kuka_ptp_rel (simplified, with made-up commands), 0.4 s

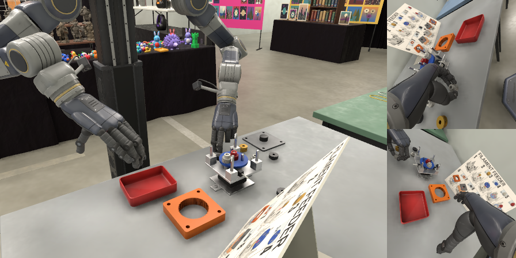R joints 77 57 -86 110 69 -68 -16, 439 -219 168, 0 0 -100, 73 68 0, 96, tips 15 -23 117, 21 117 117, 4 117 119, -13 118 115, -28 113 96. L joints 91 47 -126 113 40 -46 -5, 353 142 38, -1 -1 -100, -72 69 0, 15, tips 15 -33 124, 24 -62 125, 6 -64 125, -10 -43 56, -22 -42 51. Torso joints 640. Base. Camera 955 -346 472, -75 49 -44, 55 84 0

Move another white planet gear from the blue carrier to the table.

R: PTP_REL {A1 0.05, A2 -0.07, A3 -0.09, A4 -0.03, A5 -0.06, A6 0.06, A7 -0.06}
L: PTP_REL {A1 0.40, A2 -0.09, A3 -3.83, A4 -2.54, A5 -4.91, A6 4.63, A7 5.30}
L: GRIP(14.5)
L: SET_thumb({thumb_x -1.1, thumb_y 13.0, thumb_z 3.8})
L: SET_index({index_x 1.2, index_y -7.2, index_z 2.0})
L: SET_middle({middle_x 0.1, middle_y -6.5, middle_z 1.9})
